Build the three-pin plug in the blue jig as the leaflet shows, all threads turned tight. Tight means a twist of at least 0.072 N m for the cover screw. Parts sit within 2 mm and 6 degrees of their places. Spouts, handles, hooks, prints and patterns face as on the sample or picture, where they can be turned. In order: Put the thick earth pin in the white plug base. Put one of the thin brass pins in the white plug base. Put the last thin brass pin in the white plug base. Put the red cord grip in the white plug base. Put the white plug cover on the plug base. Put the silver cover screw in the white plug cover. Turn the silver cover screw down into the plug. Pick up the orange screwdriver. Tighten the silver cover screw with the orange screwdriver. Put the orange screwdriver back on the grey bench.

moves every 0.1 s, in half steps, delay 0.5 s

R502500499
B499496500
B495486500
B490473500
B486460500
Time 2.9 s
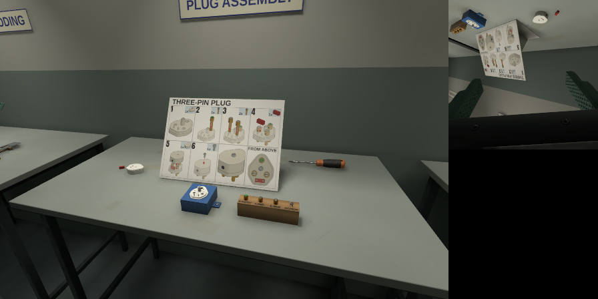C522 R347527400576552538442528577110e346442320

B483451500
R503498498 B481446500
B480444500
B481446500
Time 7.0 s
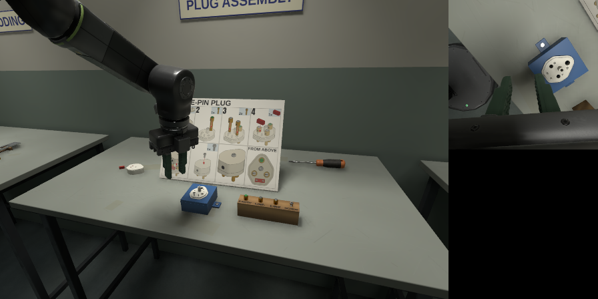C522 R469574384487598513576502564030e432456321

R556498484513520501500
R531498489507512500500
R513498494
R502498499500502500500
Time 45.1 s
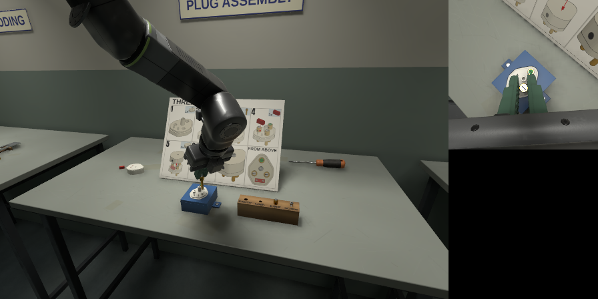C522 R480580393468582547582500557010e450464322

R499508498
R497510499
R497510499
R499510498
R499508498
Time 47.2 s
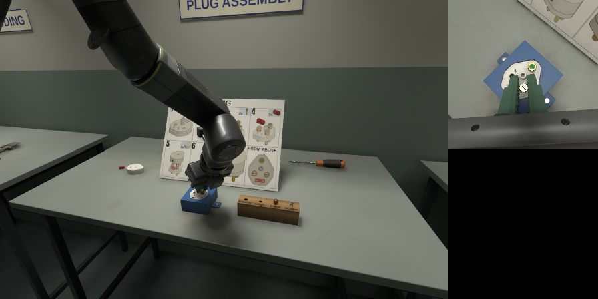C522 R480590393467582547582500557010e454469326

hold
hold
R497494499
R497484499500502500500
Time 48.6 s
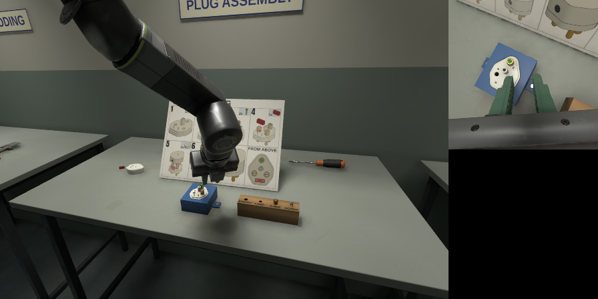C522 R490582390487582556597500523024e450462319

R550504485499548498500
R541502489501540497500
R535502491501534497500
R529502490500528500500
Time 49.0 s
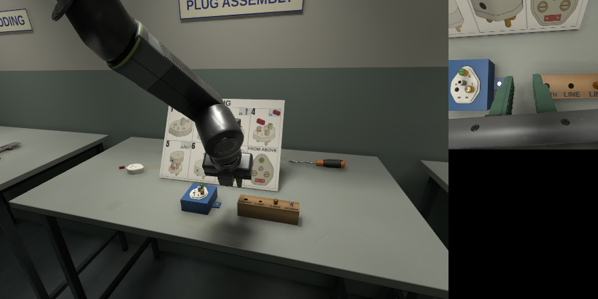C522 R505582386514582556597501475024e450461318

R526500492500526500500
R524500493502524499500
R523500494502522499500
R526500492500524500500
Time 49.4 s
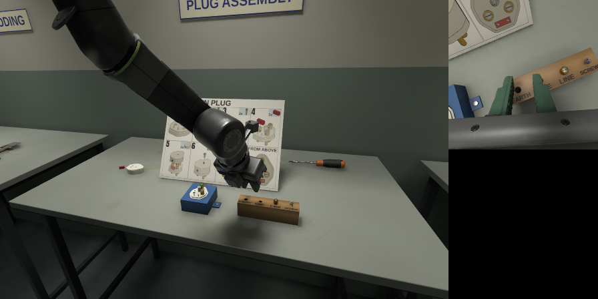C522 R517583384532582547583500444024e450463321

R530500492500528500500
R537500490502534499500
R540500488502536499500
R530498492502524499500
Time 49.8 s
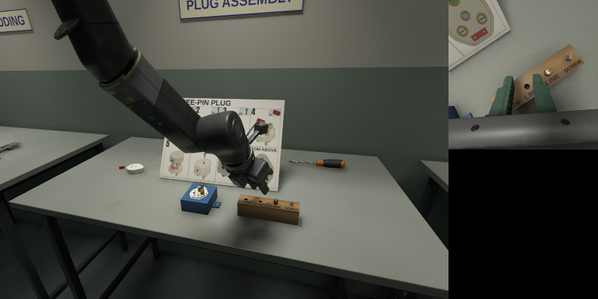C522 R522584382540582541571500430024e451465323

R515496497499512498500
R503498498
R499498498
hold
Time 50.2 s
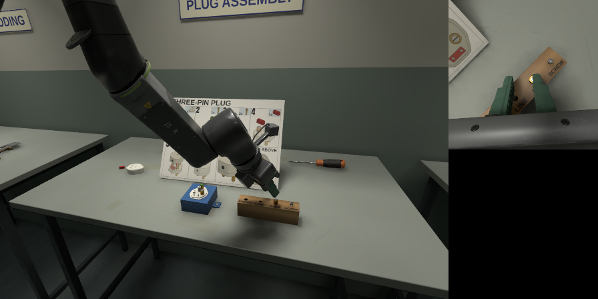C522 R530585380548582530553500415024e456468323

hold
R499508498
R499518498
R499522498502502499500
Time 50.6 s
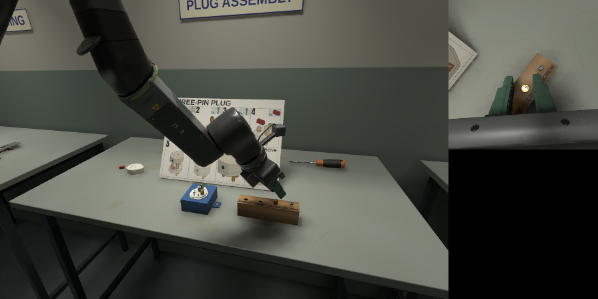C522 R533585380551582526545499411024e457469324

R498518497
R496510498501500502500
hold
R497498499
R498498497500500500476
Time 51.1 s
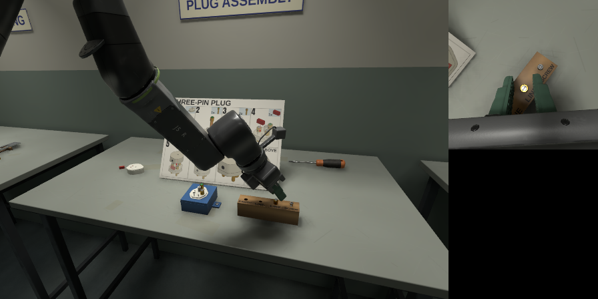C522 R533588380551582526545499411024e459471325

hold
hold
hold
hold
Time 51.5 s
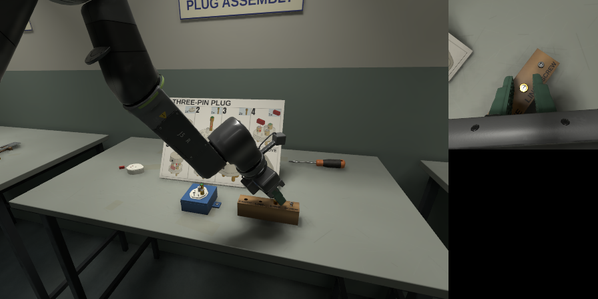C522 R533590380551582526545500411024e460472325

hold
R497490499
R497478499
R499456498
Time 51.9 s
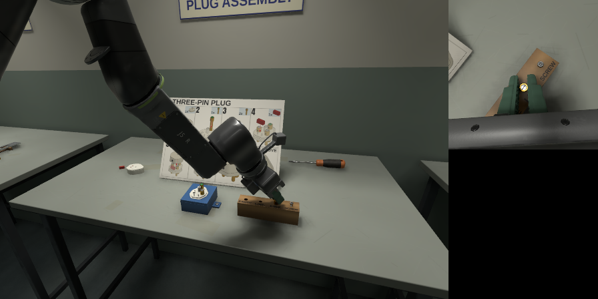C522 R533590379551582526545500411010e460472325

R493440500
R461440507499500498500
R429452516
R401472525
R386490528
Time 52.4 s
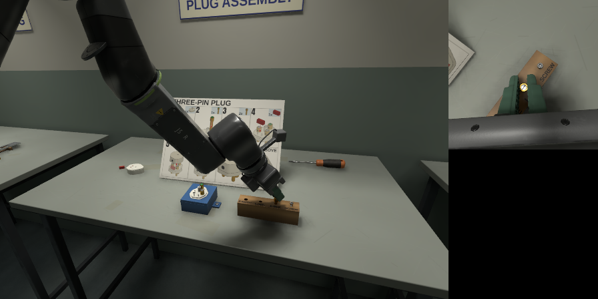C522 R533587379551582526545500411010e459471325

R381498527
R381500527
R379500528
R384502528
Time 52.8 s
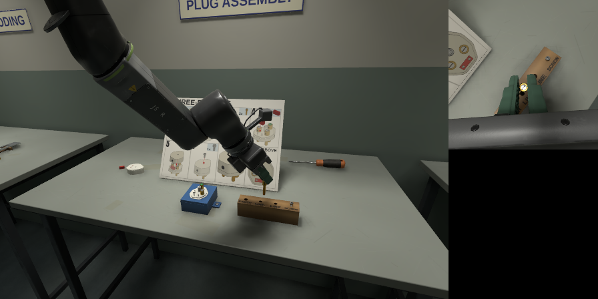C522 R523575382552582526545500411010e449463322

R401514521
R425524517
R458526509
R487520502
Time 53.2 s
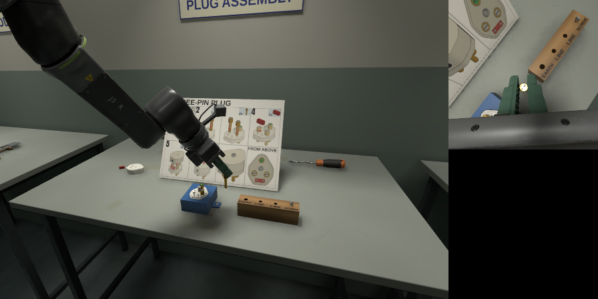C522 R493575389552582526545500411010e433458324

hold
R501500497
hold
hold
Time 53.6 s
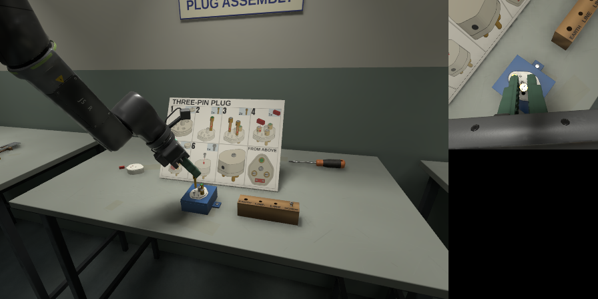C522 R477578394552582526545499411010e426458327

hold
hold
hold
R503498498
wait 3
R499502498
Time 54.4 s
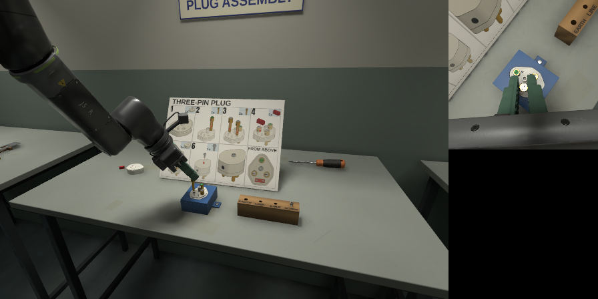C522 R477580394551582526545500411010e426459329

R498506497
R498508497
R499510498
R499510498
R499510498
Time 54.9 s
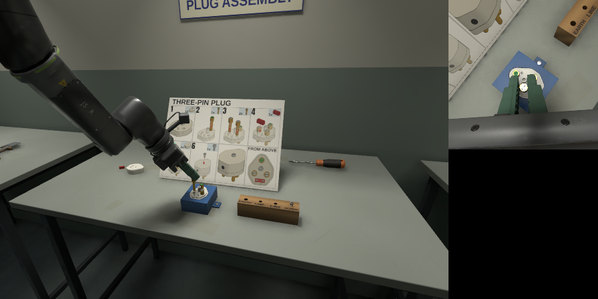C522 R477580393551582526545500411010e426459329

R501510497
R501510497
R499508498
R499508498
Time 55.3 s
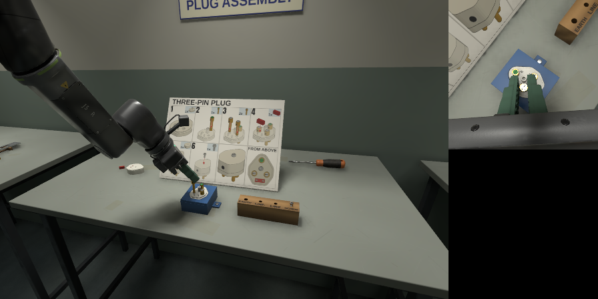C522 R477583393551582526545500411010e427461330

R499510498
R499510498
R499508498
R499508498
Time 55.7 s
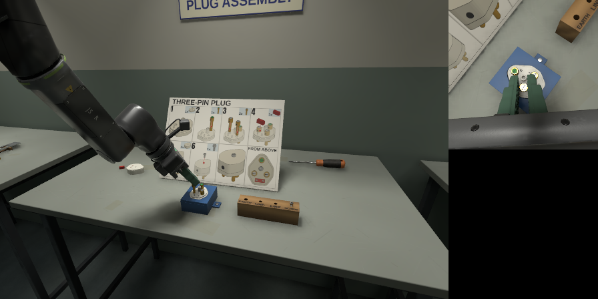C522 R477585393551582526545500411011e428462331

R499510498
R499510498
R501506497500500500510
R501502497500500500505
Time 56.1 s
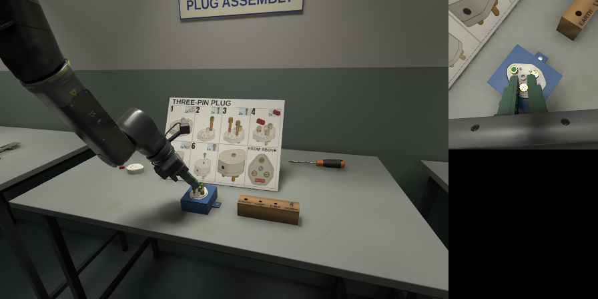C522 R477587393552582526545500411011e429463333

hold
hold
hold
hold
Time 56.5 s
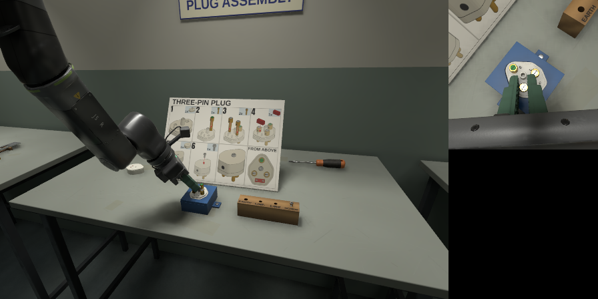C522 R477590393552582526545500411011e430464334

hold
hold
hold
hold
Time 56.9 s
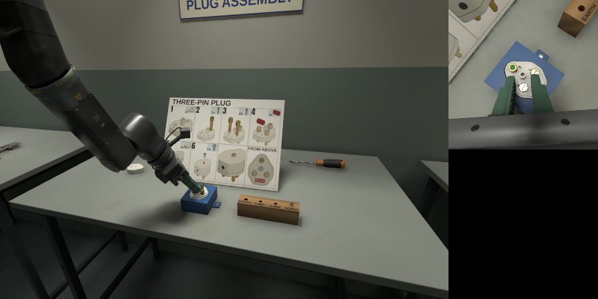C522 R477590393552582526545500411016e430465334

R499484498
R497468499498496501520
R484452508495488503500
R467442520491480504500
R441452537489472505500
R419470552487466506500
R408484557484464506500
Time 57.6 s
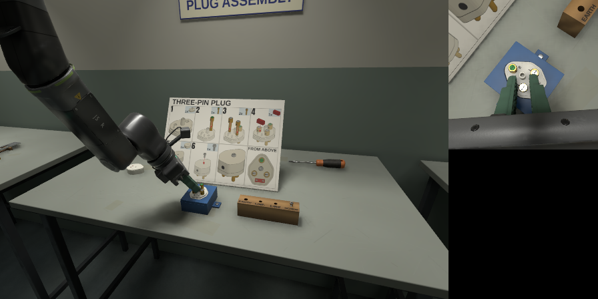C522 R477589393551582526545500411016e430464333

R404494558484462506500
R403500560487462506500
R406500561490462507500
R405498559491460508500
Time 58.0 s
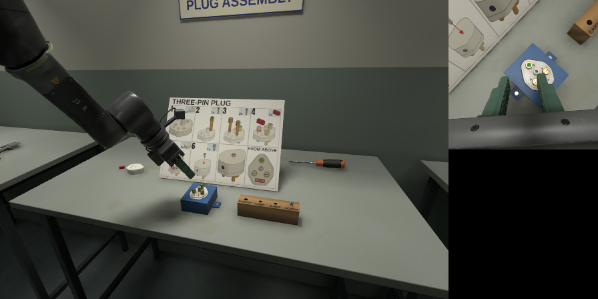C522 R470578398545585528558496418036e422458328

R405498559493460507500
R406498561494460506500
R406498561494460506500
R405498559496460505500
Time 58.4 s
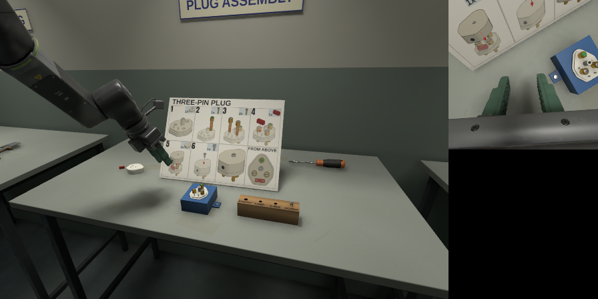C522 R446577414531590530581491441036e410461333

R405500559499460506500
R406500561501460504500
R409508559502460506500
R418534550502460506500
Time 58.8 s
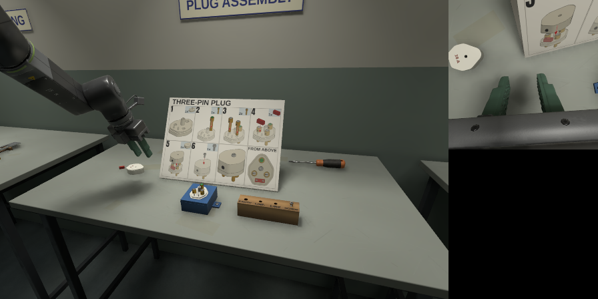C522 R425577427517593532595493469036e402465338

R433556543503460505500
R457568526505466504500
R482566512505474504500
R497544502504484502500
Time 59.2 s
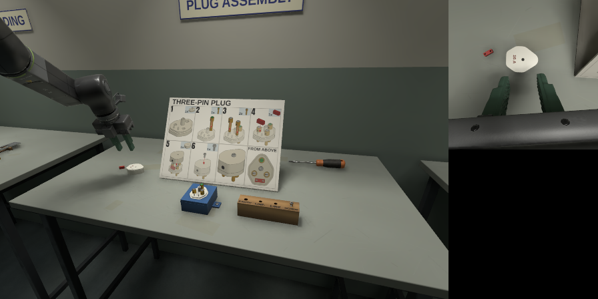C522 R406577440505594534600496496036e397470343

R502522499
R502506496501498502500
hold
hold
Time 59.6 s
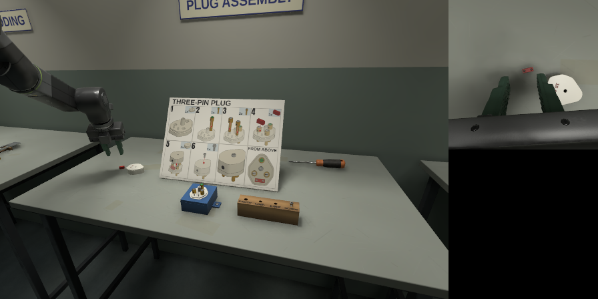C522 R391588449492593535597499524036e392481352

hold
R502500499497500499500
R504502499492500496500
R508508502480500492500
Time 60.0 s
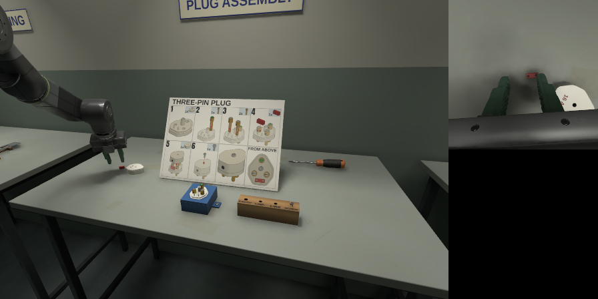C522 R390595450488593536595500532036e393485355

R511514505469498490500
R511524505459498486500
R511526502456498484500
R507522500472498490500
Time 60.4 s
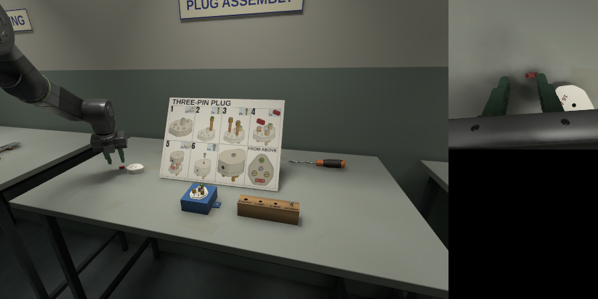C522 R390595450489593534595500532036e393485355

R505518497491500497500
R504508495
R501504497500500500464
hold
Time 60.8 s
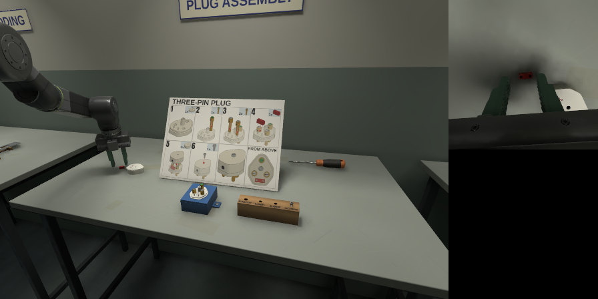C522 R393600452499600504594500533036e391503364

R502500499
hold
hold
hold
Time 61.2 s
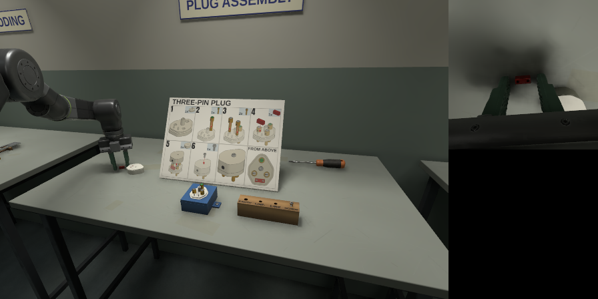C522 R393603452500600500594500534036e391507366

hold
hold
R501486497
R502470496500502500500
R509444492500506500500
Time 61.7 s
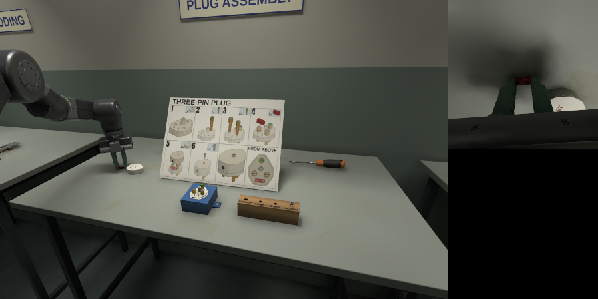C522 R393603452500600500594500534019e391508366

R519424482500510500500
R543424464500514500500
R568438447500518500500
R585462436500518500500
R588484431500516500500
R591496427500516500500
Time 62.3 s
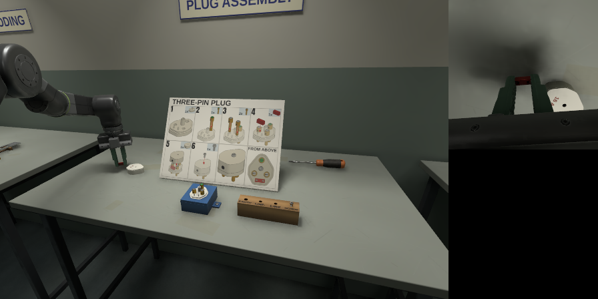C522 R394595451500600500595500531019e392500363

R591498427500518500500
R592498429500518500500
R592498429500516500500
R592498429497516499500
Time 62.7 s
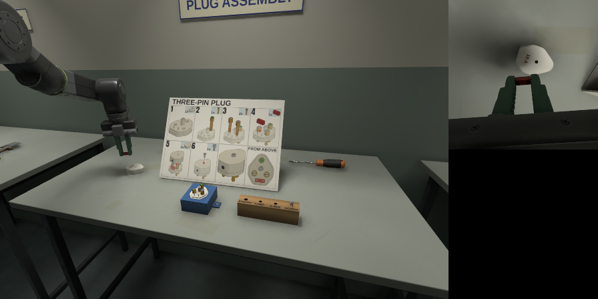C522 R407584441500600500598500520019e399487357

R592498429497518499500
R592498429500518500500
R591498427502516499500
R591498427500516500500
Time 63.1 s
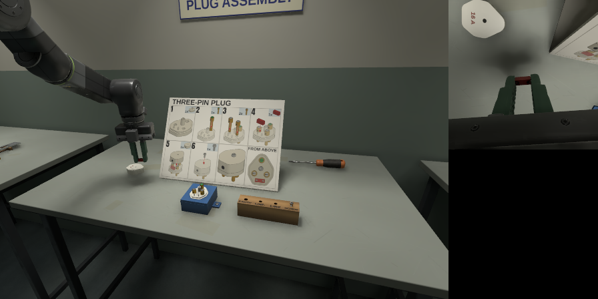C522 R427584426500600501600500507019e409476349

R590498430499518498500
R587504432499518498500
R580508436500514500500
R560516453500510500500
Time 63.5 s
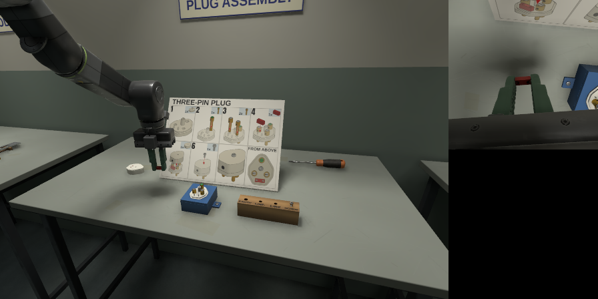C522 R450584408500600501600500492019e422467339

R535524469499508498500
R515518487
R504508495500502500500
hold
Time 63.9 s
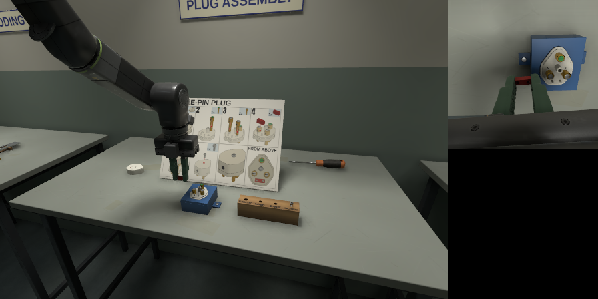C522 R468584394500600500598500480019e430465335

hold
hold
hold
hold
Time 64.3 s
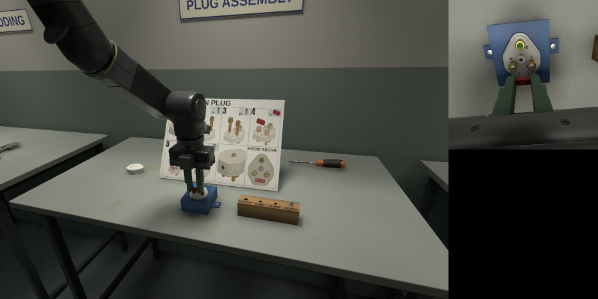C522 R477589387500600500597500474019e436466334

R497498499
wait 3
R499500498
R499504498500498500500
R500508500500496500500
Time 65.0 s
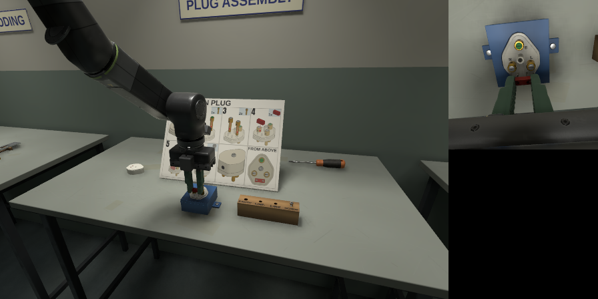C522 R477589387500600500597500474019e436466334

R500508500
R499508498
R499508498
R499508498
R499506498
R499504498
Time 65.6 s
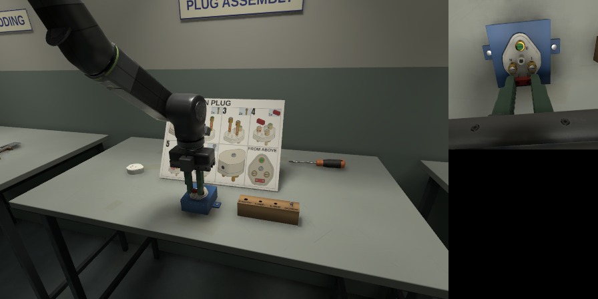C522 R477590388500600500597500476019e436467335

hold
hold
hold
R499498498500500500510
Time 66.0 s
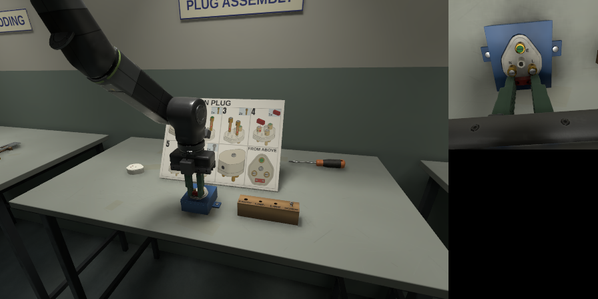C522 R477592388500600500597500476019e437468335

hold
hold
hold
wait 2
R499488498500502500500
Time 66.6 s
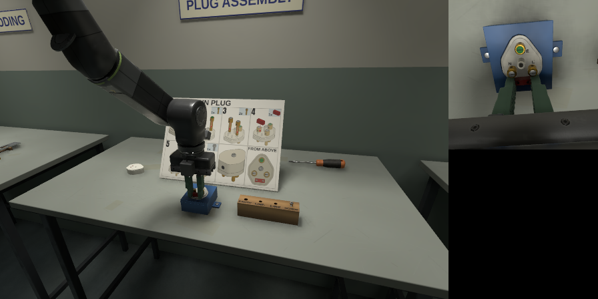C522 R477593388500600500597500476019e437468336

R496472501500506500540
R480452513502518499540
R461440531502532499540
R436450552500542500532
R417472570498548501500
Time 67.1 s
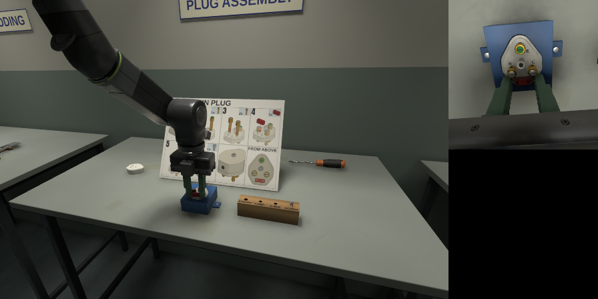C522 R477592388500600500597500475029e437468336

R408490579500550500500
R407496577500552500500
R407498577501552502500
R407498577501550502500
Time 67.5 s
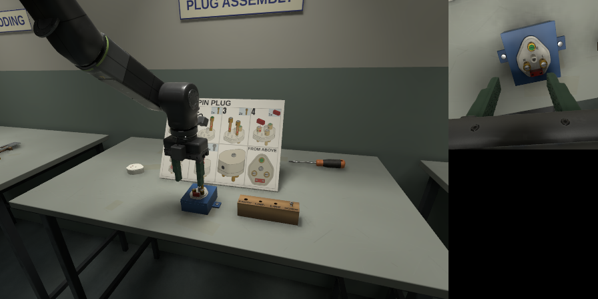C522 R471582393500600501591500459071e433464333

R409498576500550500500
R410500578502552499500
R408500579503552501500
R409502576501550502500
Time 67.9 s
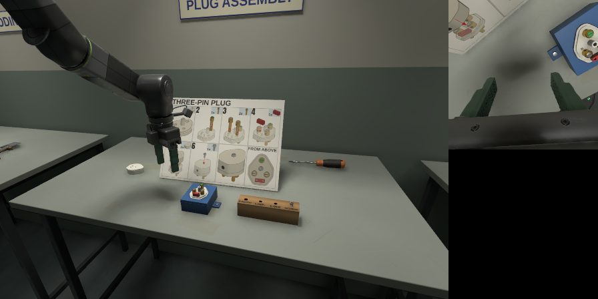C522 R451580410500600500568499427072e422467339

R412514574501550502500
R419530569503550501500
R441550549503544501500
R466562528501536502500
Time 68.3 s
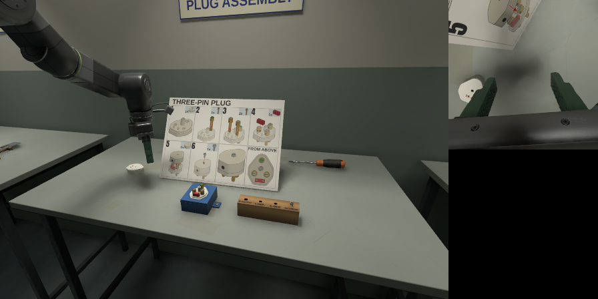C522 R430580428501600500535499406072e412475348

R486548512501524502500
R498524501
R502506496502502499500
hold
